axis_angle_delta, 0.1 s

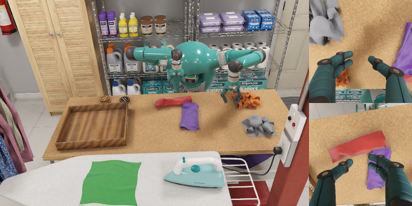R 409 -124 142, 0 -1 -100, 4 100 -1, 35, tips 0 -27 146, 12 26 146, -12 26 147. L 573 197 141, 0 1 -100, -3 -100 -1, 36, tips 0 27 146, 12 -26 146, -12 -26 147. Base. Camera 1924 -144 1102, -81 -7 -58, -5 100 -5

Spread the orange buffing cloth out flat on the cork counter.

right position: 0.0 0.0 0.0; gripper: 3.6; thumb: 0.0 -0.1 0.0; index: 0.0 0.0 0.0; middle: 0.0 0.0 0.0
left position: 0.0 0.0 0.0; gripper: 3.6; thumb: 0.0 -0.1 0.0; index: 0.0 0.0 0.0; middle: 0.0 0.0 0.0
base: -0.5 2.9 0.0
